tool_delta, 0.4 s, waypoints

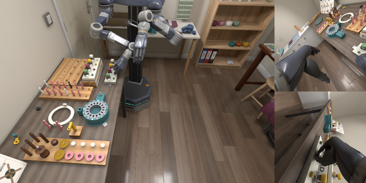R -166 739 918, -67 74 0, -7 -6 -100, 4, tips 16 31 125, 16 57 126, 6 44 68, -10 42 60, -22 40 54. L 8 532 830, 0 100 0, 27 0 96, 96, tips 15 12 123, 21 -106 124, 4 -106 125, -13 -107 122, -28 -104 102. Base. Camera 1629, 1 72 69, 100 -1 0

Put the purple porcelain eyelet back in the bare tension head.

R501500502500500500496t503510498i501490497m500500497r500501498l501501498 L500500500 B500500500
